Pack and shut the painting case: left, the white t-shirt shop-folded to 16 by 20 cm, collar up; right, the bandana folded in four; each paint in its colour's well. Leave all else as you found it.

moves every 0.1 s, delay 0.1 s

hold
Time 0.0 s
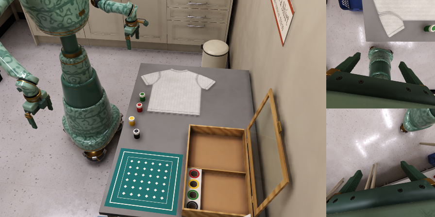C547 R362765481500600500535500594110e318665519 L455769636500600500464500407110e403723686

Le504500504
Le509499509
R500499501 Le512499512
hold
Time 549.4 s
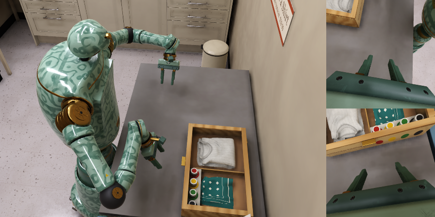C547 R497794445544590494487500401081e453753378 L504781556489585448402501522045e450745623

hold
R499500499500500501500
hold
hold
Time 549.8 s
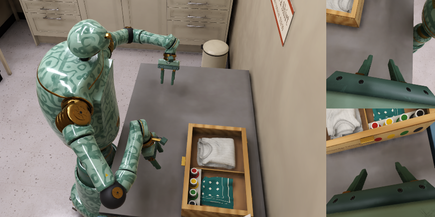C547 R496794444540592495487500401081e454752377 L504781556489585448402501522045e450745623

hold
hold
hold
hold
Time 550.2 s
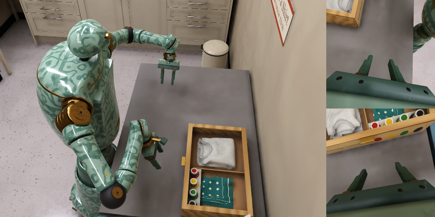C547 R496794444540592495487500401081e454752377 L504781556489585448402501522045e450745623

hold
hold
hold
hold
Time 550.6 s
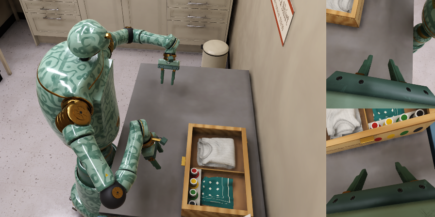C547 R496794444540592495487500401081e454752377 L504781556489585448402501522045e450745623

done
